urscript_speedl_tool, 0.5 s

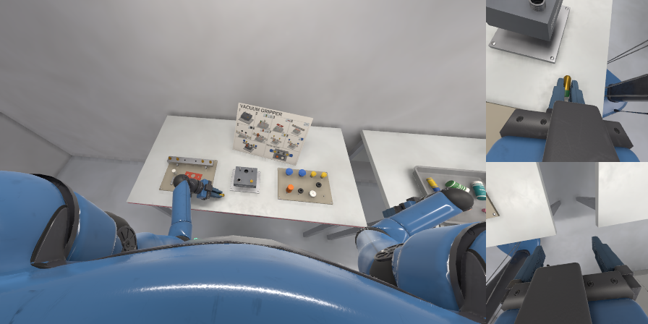R 689 744 169, 0 100 0, 99 0 -10, 94. L -132 870 310, 71 71 -2, -3 0 -100, 14. Base. Head 6 59. Camera 894, 0 86 51, 100 0 0

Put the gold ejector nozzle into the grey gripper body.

speedl(in_tool([0.000, 0.000, 0.000, 0.00, 0.00, 0.00]), a=5) # right
rq_move(0) # right
speedl(in_tool([0.059, -0.001, -0.069, -0.01, 0.00, -0.57]), a=5) # left
rq_move(254) # left
set_base([0.000, 0.000, 0.000])
set_head([0.00, 0.00])
